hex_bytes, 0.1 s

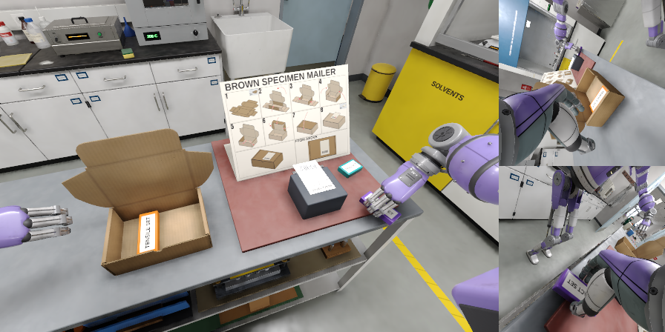R 373 525 353, -10 99 14, -82 0 -57, 48, tips 15 16 124, 21 80 126, 4 78 125, -12 78 121. L -404 405 209, -7 87 50, -96 7 -26, 58, tips 15 -10 124, 21 -83 125, 4 -83 125, -13 -83 122. Base. Head -17 46. Camera 560, 0 72 70, 100 0 0

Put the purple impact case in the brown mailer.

8047FF80C8008008007AD8008008008008177FA800826800800813800800800800800800800675800800800800800800800800800800800800800800800800800
